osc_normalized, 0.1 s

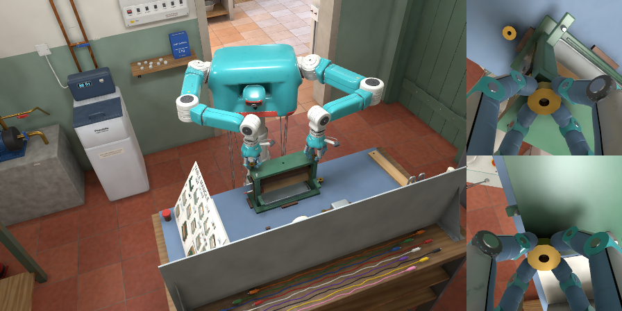R 477 -16 232, -1 -1 -100, 81 -58 0, 21, tips 0 -17 122, 17 0 122, 0 17 122, -17 0 123. L 436 256 231, 0 0 -100, 98 22 0, 20, tips 0 17 122, 17 0 122, 0 -17 122, -17 0 122. Base. Camera 1572 38 1292, -73 -9 -67, -4 100 -8

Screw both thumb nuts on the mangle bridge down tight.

[0.000, 0.000, 0.000, -0.002, -0.004, -0.347, 0.90, 0.000, 0.007, -0.008, -0.016, 0.000, -0.011, 0.000, -0.015, -0.013, 0.016, 0.000, -0.011, 0.000, 0.000, 0.000, 0.000, 0.001, -0.347, 0.92, 0.000, 0.000, 0.000, 0.000, 0.000, 0.000, 0.000, 0.006, -0.003, 0.000, 0.000, 0.000, 0.000, 0.000, 0.000]
